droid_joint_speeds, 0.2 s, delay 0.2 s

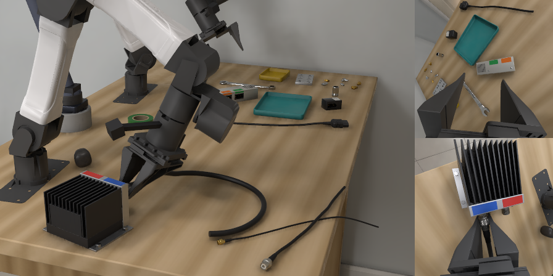R joints -6 19 106 78 101 -77, 291 -400 52, -40 -15 -90, -88 32 34, 19. L joints -38 -24 137 45 59 77, 316 343 121, 58 -20 -79, -79 -38 -48, 75. Camera 636 -1279 510, -21 91 -36, 97 23 1

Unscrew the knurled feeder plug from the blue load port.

[0.00, 0.00, 0.00, 0.00, -0.03, -0.01, 0.52, 0.00, 0.00, 0.00, 0.00, 0.00, 0.00, 0.00]
